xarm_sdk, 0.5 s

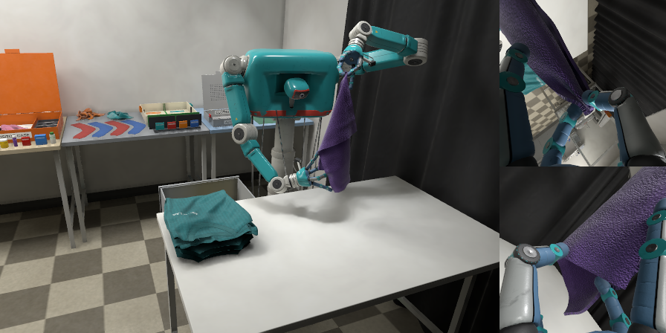R 406 85 1003, 25 88 39, 96 -27 0, 46, tips 0 -30 123, 90 0 114, 0 30 123, -92 0 112. L 422 113 1409, 60 -44 -67, 67 73 13, 1, tips 0 8 120, 76 0 121, 0 -6 119, -76 0 122. Base. Camera 1773 -472 1615, -91 15 -39, 15 99 3
right.set_servo_cartesian([406.4, 85.2, 1003.2, -0.5, -66.8, -105.1])
right.set_gripper_position(309)
right.move_thumb(0.0, -29.8, 122.9)
right.move_index(89.9, 0.0, 113.9)
right.move_middle(0.0, 29.5, 123.4)
right.move_ring(-92.0, 0.0, 112.2)
left.set_servo_cartesian([422.1, 113.1, 1409.5, 168.7, 46.9, 128.9])
left.set_gripper_position(9)
left.move_thumb(0.0, 8.3, 120.4)
left.move_index(75.5, 0.0, 121.5)
left.move_middle(0.0, -6.4, 119.5)
left.move_ring(-75.6, 0.0, 121.6)
base.move(0.0, 0.0, 0.0)

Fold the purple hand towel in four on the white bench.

right.set_servo_cartesian([406.3, 82.3, 1023.2, 0.0, -67.0, -105.6])
right.set_gripper_position(307)
right.move_thumb(0.0, -29.9, 122.9)
right.move_index(93.9, 0.0, 110.3)
right.move_middle(0.0, 29.6, 123.3)
right.move_ring(-95.8, 0.0, 108.4)
left.set_servo_cartesian([422.0, 112.9, 1409.5, 168.7, 46.9, 128.8])
left.set_gripper_position(0)
left.move_thumb(0.0, -9.1, 108.2)
left.move_index(75.2, 0.0, 121.7)
left.move_middle(0.0, 17.6, 100.2)
left.move_ring(-75.6, 0.0, 121.5)
base.move(-0.1, 0.0, 0.0)
